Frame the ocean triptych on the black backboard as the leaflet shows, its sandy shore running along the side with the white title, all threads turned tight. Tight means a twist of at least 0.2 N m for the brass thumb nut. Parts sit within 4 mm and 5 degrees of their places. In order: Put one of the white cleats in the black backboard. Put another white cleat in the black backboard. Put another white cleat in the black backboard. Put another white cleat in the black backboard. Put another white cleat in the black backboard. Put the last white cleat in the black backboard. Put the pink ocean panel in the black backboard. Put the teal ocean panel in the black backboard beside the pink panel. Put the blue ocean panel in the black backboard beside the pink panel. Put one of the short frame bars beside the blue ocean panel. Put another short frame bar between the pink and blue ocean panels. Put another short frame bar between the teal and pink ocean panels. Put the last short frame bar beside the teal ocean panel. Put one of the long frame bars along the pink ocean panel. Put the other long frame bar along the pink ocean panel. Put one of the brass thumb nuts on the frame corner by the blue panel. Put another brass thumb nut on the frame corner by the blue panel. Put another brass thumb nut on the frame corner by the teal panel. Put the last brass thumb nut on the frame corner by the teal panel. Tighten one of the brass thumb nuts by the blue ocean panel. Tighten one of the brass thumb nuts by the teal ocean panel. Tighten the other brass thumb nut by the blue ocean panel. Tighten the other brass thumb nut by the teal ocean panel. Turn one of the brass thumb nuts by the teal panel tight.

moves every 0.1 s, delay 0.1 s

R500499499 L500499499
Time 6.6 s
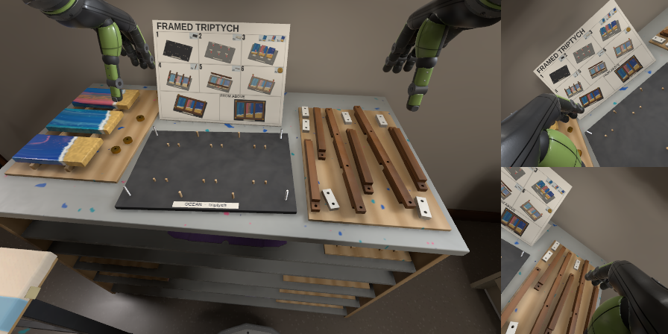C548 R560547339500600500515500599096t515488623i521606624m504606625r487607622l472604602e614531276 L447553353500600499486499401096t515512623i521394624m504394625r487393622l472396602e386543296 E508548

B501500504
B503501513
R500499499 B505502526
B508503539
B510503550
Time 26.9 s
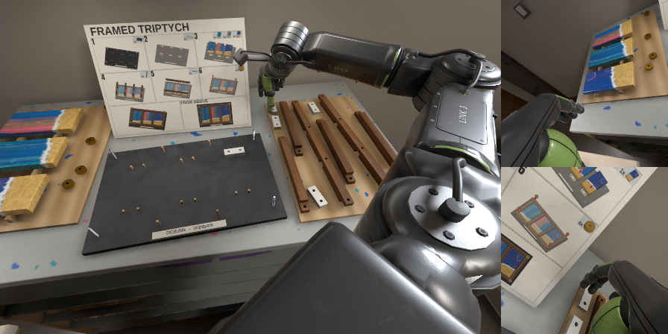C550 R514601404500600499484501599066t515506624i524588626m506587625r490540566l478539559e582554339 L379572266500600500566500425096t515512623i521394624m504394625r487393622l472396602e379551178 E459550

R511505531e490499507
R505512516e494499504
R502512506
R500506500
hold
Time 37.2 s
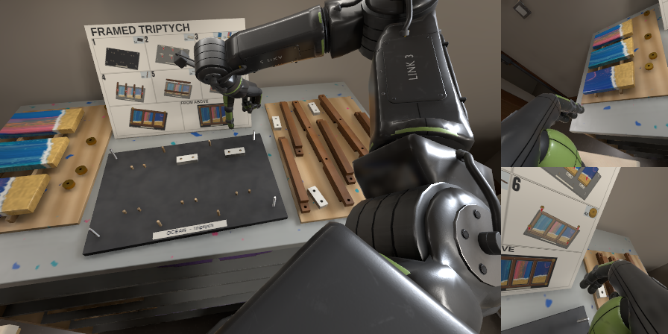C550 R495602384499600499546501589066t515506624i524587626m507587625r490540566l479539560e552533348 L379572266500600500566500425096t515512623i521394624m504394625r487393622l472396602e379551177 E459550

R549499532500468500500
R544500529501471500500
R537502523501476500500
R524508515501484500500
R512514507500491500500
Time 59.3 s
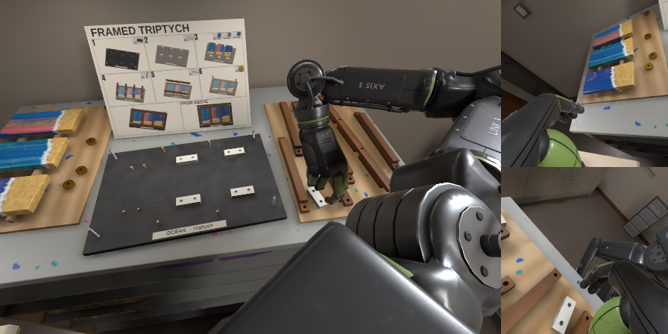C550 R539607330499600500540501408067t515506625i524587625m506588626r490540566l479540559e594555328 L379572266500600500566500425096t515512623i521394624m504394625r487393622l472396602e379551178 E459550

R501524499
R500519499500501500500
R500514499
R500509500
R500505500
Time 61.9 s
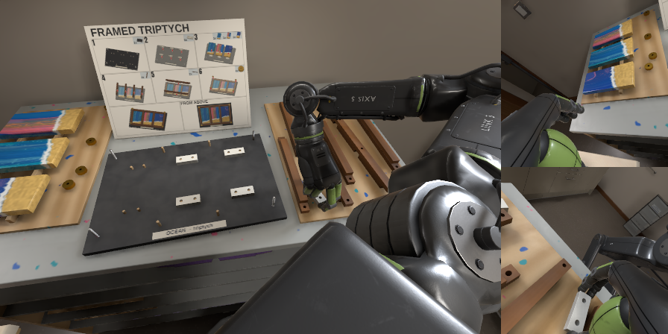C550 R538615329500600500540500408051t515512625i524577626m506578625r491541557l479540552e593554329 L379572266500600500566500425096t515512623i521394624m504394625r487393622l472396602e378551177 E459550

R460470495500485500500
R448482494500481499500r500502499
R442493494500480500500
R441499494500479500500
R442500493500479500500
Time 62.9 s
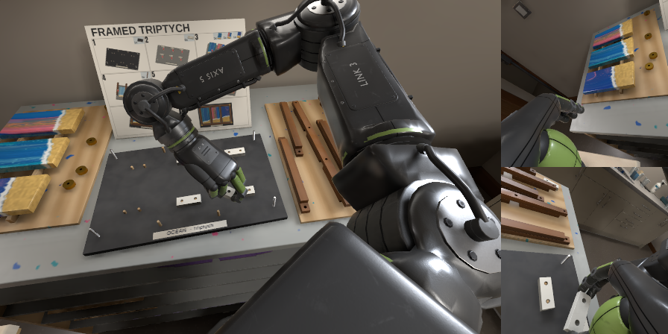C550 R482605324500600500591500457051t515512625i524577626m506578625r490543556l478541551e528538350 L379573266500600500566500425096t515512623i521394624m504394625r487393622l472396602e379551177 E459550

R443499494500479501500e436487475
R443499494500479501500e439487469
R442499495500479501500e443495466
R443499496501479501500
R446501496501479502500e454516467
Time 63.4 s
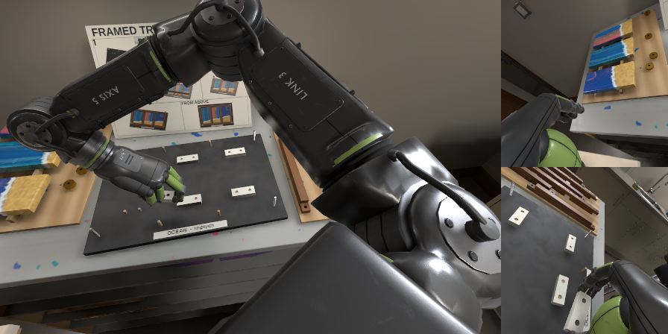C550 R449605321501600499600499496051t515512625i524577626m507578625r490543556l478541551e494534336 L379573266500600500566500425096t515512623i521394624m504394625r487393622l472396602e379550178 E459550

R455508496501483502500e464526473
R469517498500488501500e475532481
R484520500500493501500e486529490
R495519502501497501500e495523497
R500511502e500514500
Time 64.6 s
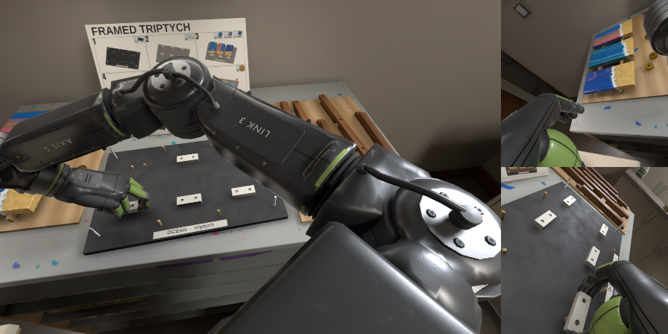C550 R431614319500600500598500520051t515512625i524577626m507578625r490543556l478541551e477550324 L379572266500600500566500425096t515512623i521394624m504394625r487393622l472396602e379550178 E459550

hold
hold
hold
R502500501
R503501502501501500500
R505502503501502501500e502507504
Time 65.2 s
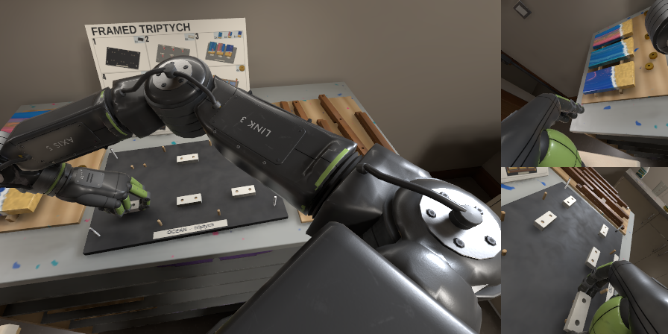C550 R431614320500600500598500520051t515512625i524577626m507578625r490543556l478541551e477550325 L379572266500600500566500425096t515512623i521394624m504394625r487393622l472396602e379550178 E459550

R504502502501502501500e501509503
R503502501e500507501
R502503500
R501503500
R501504500
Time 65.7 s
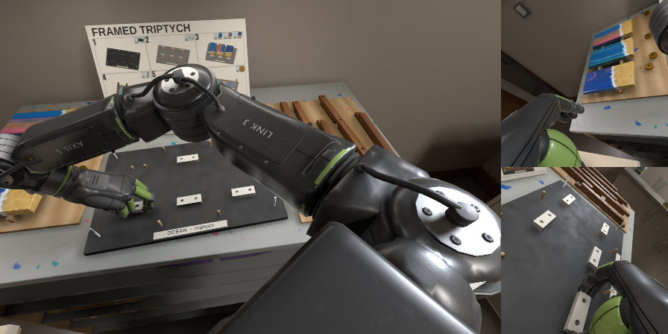C550 R432617321499600501598501518051t515512625i524577626m507578625r490543556l478541551e478553326 L379573266500600500566500425096t515512623i521394624m504394625r487393622l472396602e379551178 E459550

R501504500
R501504500
R501504499
R502503499
hold
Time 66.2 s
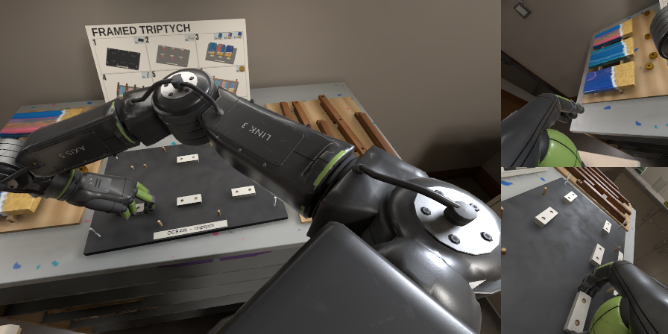C550 R432619321499600502598500518051t515512625i524577626m507578625r490543556l478541551e478554326 L379573266500600500566500425096t515512623i521394624m504394625r487393622l472396602e379551178 E459550

hold
R501499500
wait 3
Rt501517498i500491499m499493499
Rt500508500i500496500m500497500
Rt500499500i500501500m500501500
Rt500497500i499502500m500502500
Rt500496500i500504500m500504500
Rt500494500i500509500m500508500r500499502l500499502
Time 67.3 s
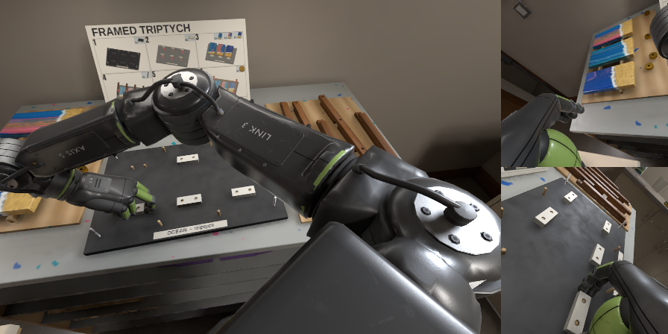C550 R432619321499600501598501518055t515509625i524579626m506579625r490543556l478541551e478554326 L379573266500600500566500425096t515512623i521394624m504394625r487393622l472396602e379551178 E459550

Rt500496500m500509500r500498506l500499503
Rt500499500i500505500m500509500r500499505
Rm500506500r500499503l501499505
R502496500r500500502
R502491500r500500502l500499504
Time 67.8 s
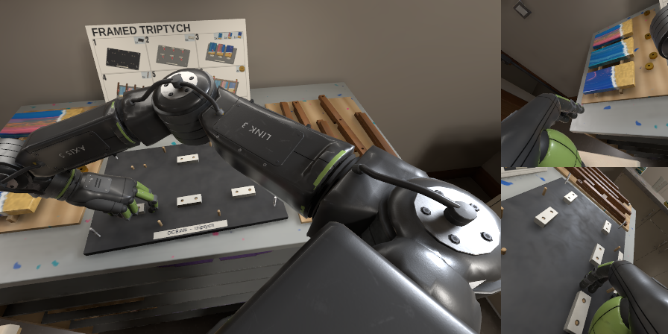C550 R432619321499600501598501518068t515506625i524587626m506590625r490541561l479540556e478554326 L379573266500600500566500425096t515512623i521394624m504394625r487393622l472396602e379551178 E459550

R504479500500502500500m500498500r500500502e501485501
R508467500500504500500m500497500r500500502l500500502e504472503
R523464503500510500500t500501499m500496500r500500502e516462512
R543470506500519500500t500499499i500502499m500500501r500499502e533458523
R557482507500526500500t501504500i500499500m500498500e546469531
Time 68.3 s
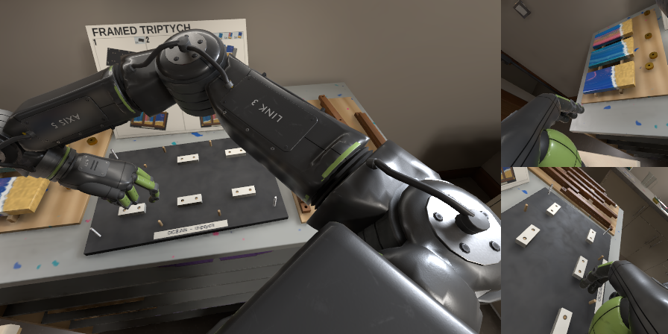C550 R439605321499600502600501507066t515507624i524587626m506588625r490541565l478539559e482543329 L379573266500600500566500425096t515512623i521394624m504394625r487393622l472396602e380550178 E459550

R564492507499529500500t501500500i500500499m500499500e554477532
R565498507499530500500i500499500m500499500e557482528
R565499507499530499500t500498500e563487525
R564500506499530499500m500501500
R564499507499530500500
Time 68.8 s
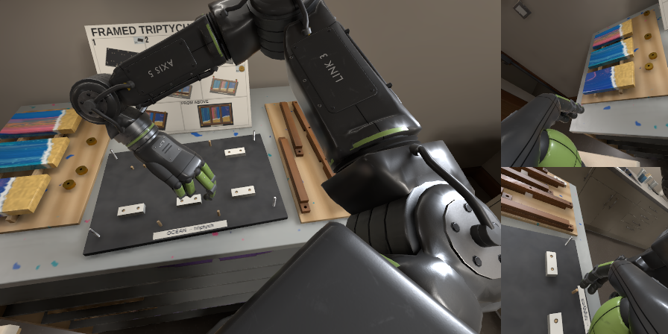C550 R472602325500600502589501455066t515506624i524587625m506587625r490540566l479539560e511530344 L379573266500600500566500425096t515512623i521394624m504394625r487393622l472396602e379551177 E459550

R564499507499529500500
R565500507499528499500i500501500
R564500507499526499500
R563499506499523500500
R563499506500520500500e579532477
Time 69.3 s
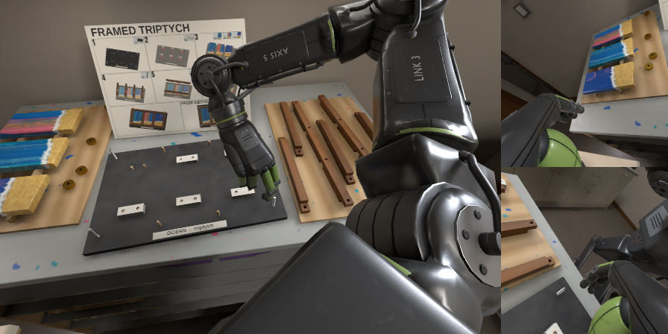C550 R506602328500600501555501417067t515506624i524588625m506588625r490540566l479539560e554533348 L379572266500600500566500425096t515512623i521394624m504394625r487393622l472396602e379551177 E459550

R564500506500518499500
R564500507500515499500
R562500506500513500500
R549499505500509499500
R530499503500505499500
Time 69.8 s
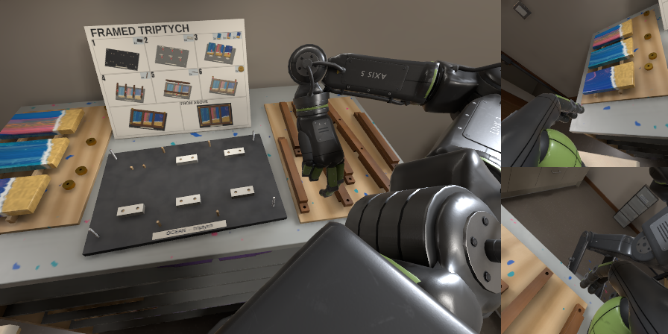C550 R539603331498600500528501404067t515506624i524588625m506588625r490540566l479539560e593554329 L379572266500600500566500425096t515512623i521394624m504394625r487393622l472396602e378551177 E459550

R518500502500503499500e511502487
R515500502500502499500
R516500502500502499500e509494490
R517499502500503499500e510489489
R517499501e509490489
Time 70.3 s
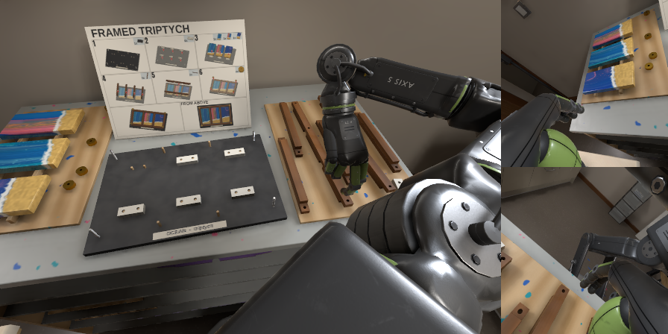C550 R550603333500600500522500403067t515506624i524588625m506588625r490540566l479539560e601558319 L379573266500600500566500425096t515512623i521394624m504394625r487393622l472396602e379551177 E459550

R522499502500503500500e511491484 Le501500500
R539500504500506500500e516487470
R555500506500509500500e519481462
R561500506500510501500e516477462
R560501505500510500500e509472470
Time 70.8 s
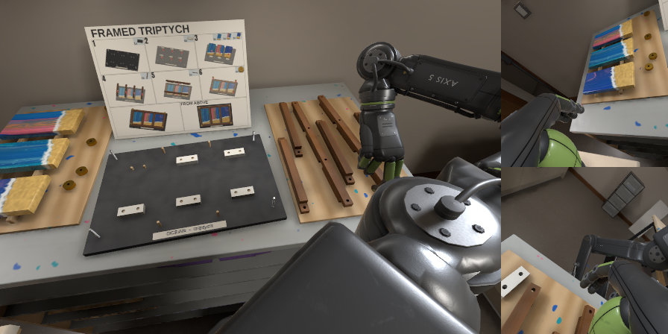C550 R571603335500600500511500401067t515506624i524588625m506588625r490540566l479539560e609550306 L379573266500600500566500425096t515512623i521394624m504394625r487393622l472396602e379550177 E459550

R552502505500508500500e503469480
R541505505500506500500e498471491
R524511503501504499500e496479499
R512514501e496488503
R504509500e498495502
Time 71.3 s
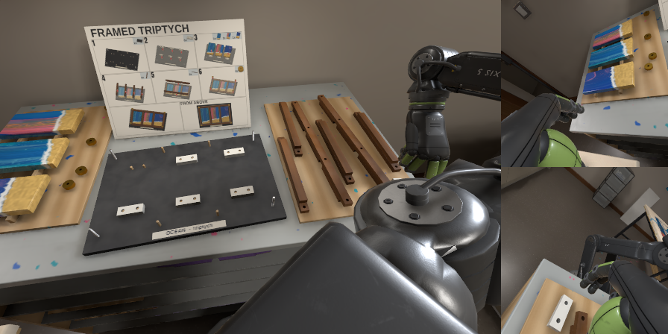C550 R592606337500600500499500400067t515506624i524588625m506588625r490540566l479539560e610536297 L379572266500600500566500425096t515512623i521394624m504394625r487393622l472396602e378550178 E459550

hold
hold
hold
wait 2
R498499499
R496499499
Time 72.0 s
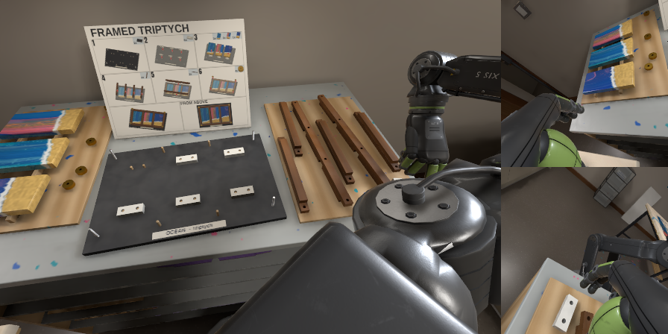C550 R593607337500600501499501400067t515506624i524588625m506588625r490540566l479539560e610534297 L379572266500600500566500425096t515512623i521394624m504394625r487393622l472396602e378550178 E459550

R497499500500501500500
hold
hold
R501510498e498497503
R502521496500499500500e496495507
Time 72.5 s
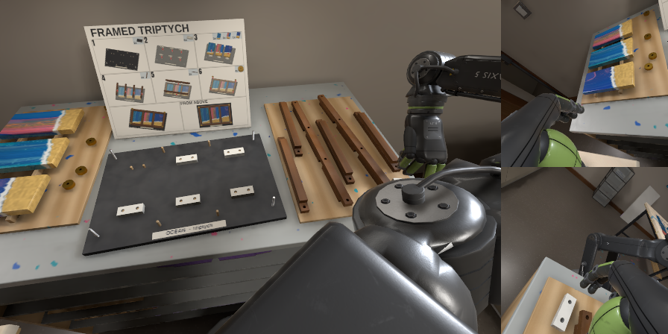C550 R593608337500600501499501400067t515506624i524588625m506588625r490540566l479539560e610534298 L379572266500600500566500425096t515512623i521394624m504394625r487393622l472396602e378550178 E459550

R502522497e497499508
R501518499e498502507
R500513499
R499509499
R499504499
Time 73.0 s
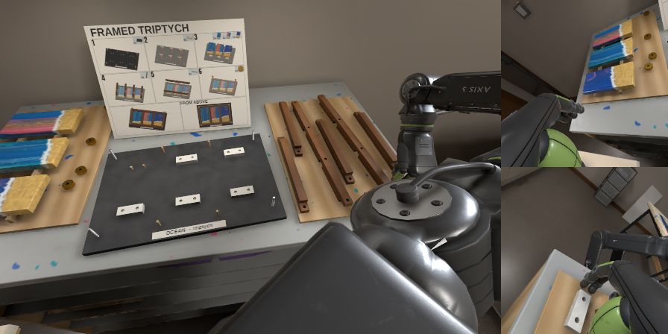C550 R593618336500600500500500400067t515506624i524588625m506588625r490540566l479539560e608534301 L379572266500600500566500425096t515512623i521394624m504394625r487393622l472396602e378550177 E459550

hold
Rt500507500i500494500m500494500
R500500500t500513500i500488500m500488500
Ri500488500
Rt500501500i500499500m499500500
Rt500507500i499499500m500500499r500500499l500500499
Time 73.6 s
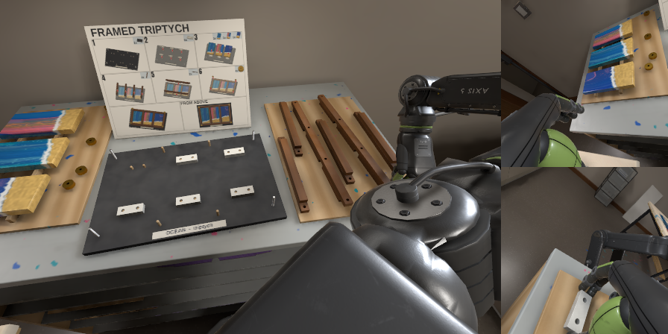C550 R594619336500600501500501400053t515512624i524580625m506579625r490540566l479539560e608534302 L379572266500600500566500425096t515512623i521394624m504394625r487393622l472396602e378550178 E459550

Rt501514499i499496500m500496499r500500497l500500497
Rt501518498i499493500m500493499l501500497
Ri499492499r500500497
Rt501518497i499490498m500490498r500500497l501501498
Rl501500498
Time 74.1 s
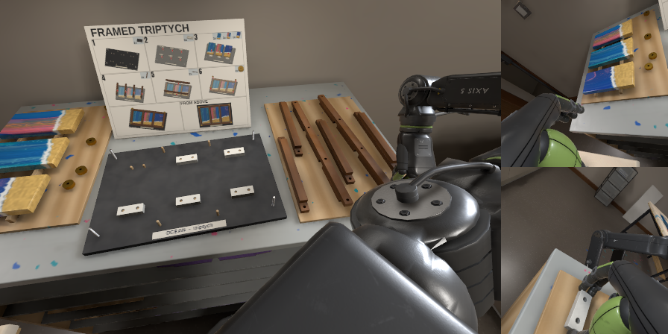C550 R594619336500600501500501400052t515514624i524580626m506580625r490540562l479539557e608534302 L379572266500600500566500425096t515512623i521394624m504394625r487393622l472396602e378550178 E459550

Rr500500497l500500498
Ri500490499r500500497l500500498
hold
R499497500r500501498l500501498
R496483500499501500500
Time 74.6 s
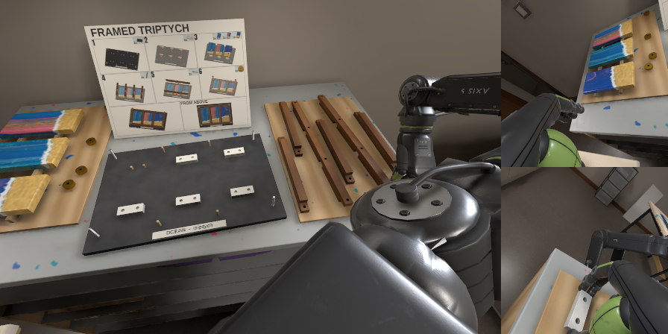C550 R594619336500600501500501400051t515514624i524580625m507580625r490540558l479540553e608534301 L379572266500600500566500425096t515512623i521394624m504394625r487393622l472396602e378550178 E459550

R490468501499502500500
R472465502500506500500r499501499l500501498
R454472504500511500500
R443484505500513500500
R438494506499514500500t502518497r500501499e495515522
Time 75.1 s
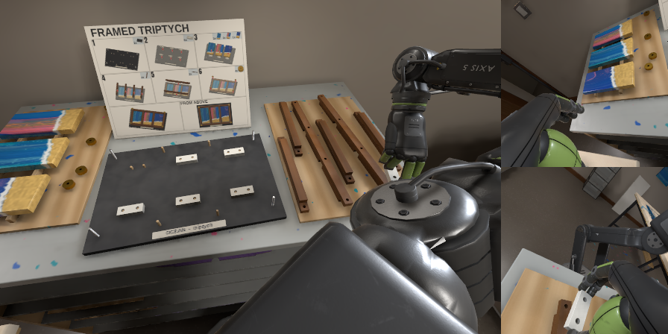C550 R579605338500600501488501401051t515514624i524580625m507580625r490541557l478541551e608532301 L379572266500600500566500425096t515512623i521394624m504394625r487393622l472396602e378550178 E459550

R437498506499514500500e493519526
R437499506500514500500
R437499506500515500500
R437499505500515501500
R436499505500515501500
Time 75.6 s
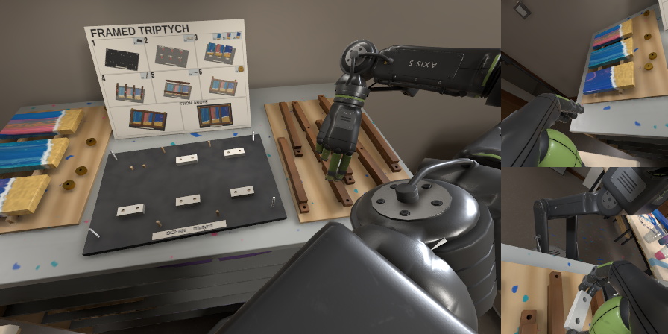C550 R546605341501600500462501408051t515514624i524580625m507580625r490542556l478542551e603542315 L379573266500600500566500425096t515512623i521394624m504394625r487393622l472396602e378550177 E459550

R437499506500514500500
R437499506500514500500
R437499506501515501500
R438499505501515501500
R438499505501514500500
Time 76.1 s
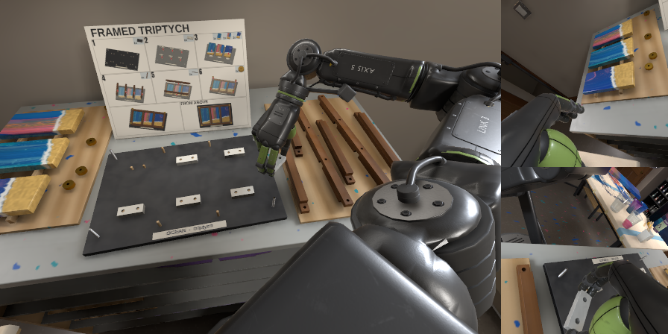C550 R512605344501600500438501421051t515514624i524580625m507580625r490542556l478542551e590556332 L379573266500600500566500425096t515512623i521394624m504394625r487393622l472396602e379550177 E459550

R438499505501514500500
R437499505501515501500
R438499505501514501500e455513520
R438499506501514500500
R438499506501515500500
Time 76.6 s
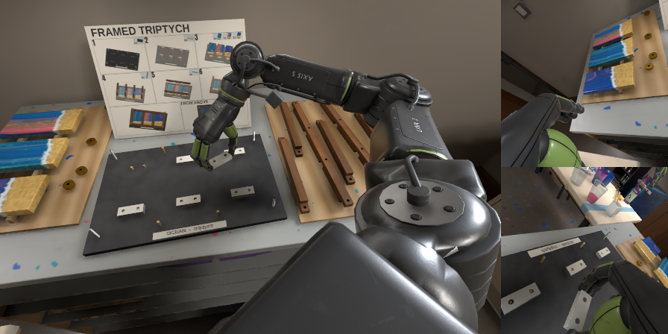C550 R478605348501600500420501440051t515514624i524580625m507580625r490542556l478542551e568568345 L379573266500600500566500425096t515512623i521394624m504394625r487393622l472396602e379550177 E459550

R438499505501515501500
R438499505501514501500
R438499506501514501500
R438500506502515500500
R440501506502514500500
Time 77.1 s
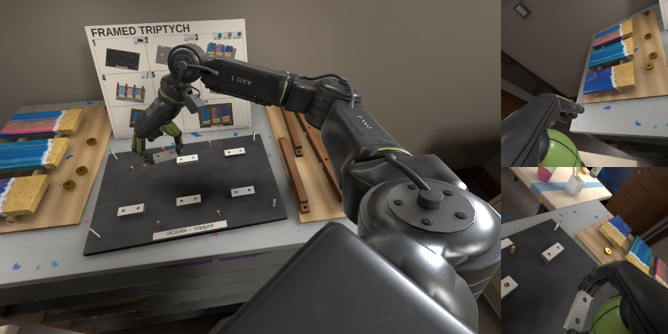C550 R444605351501600499407500464051t515514624i524580625m507580625r490542556l478542551e540571350 L379573266500600500566500425096t515512623i521394624m504394625r487393622l472396602e379550177 E459550

R450508504502512501500
R462517503501509501500
R480521503501505501500
R493520502
R500513502501501501500
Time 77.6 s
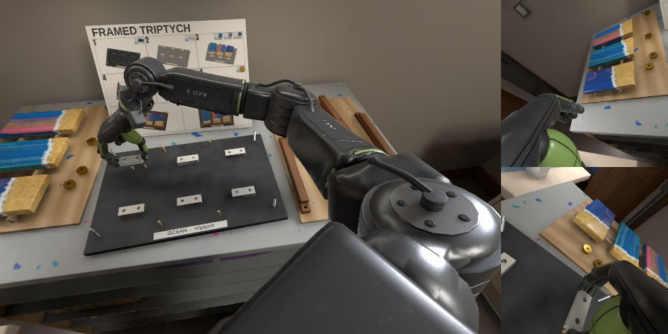C550 R424612353501600499402501480051t515514624i524580625m507580625r490542556l478542551e520573348 L379573266500600500566500425096t515512623i521394624m504394625r487393622l472396602e380550177 E459550

hold
hold
R501499500501500500500
hold
hold
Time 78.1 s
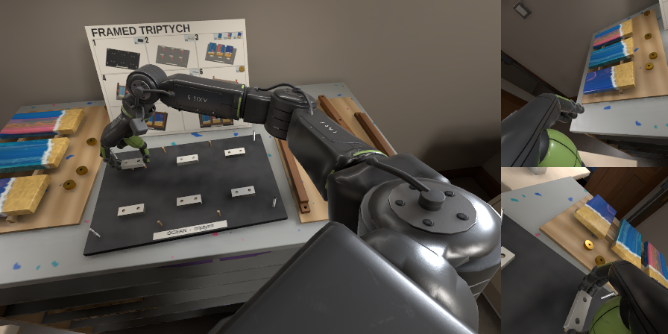C550 R424615354501600500402501480051t515514624i524580625m507580625r490542556l478542551e519574348 L379573266500600500566500425096t515512623i521394624m504394625r487393622l472396602e379550177 E459550

R503499500
R505500501
R506501502500499500500
R505501502
R503502501
